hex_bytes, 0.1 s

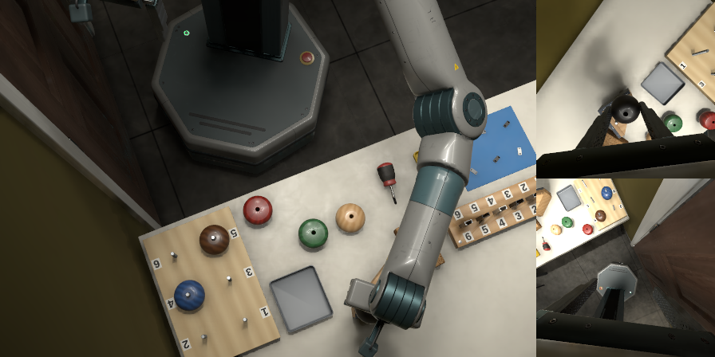R -248 977 497, 0 100 0, -98 0 22, 128. L 193 1277 50, 0 100 1, -95 -1 33, 63. Camera 1404, -1 97 23, 100 1 0

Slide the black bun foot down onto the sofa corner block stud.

80080080080080080000078D7A98197F87CE7FD94C
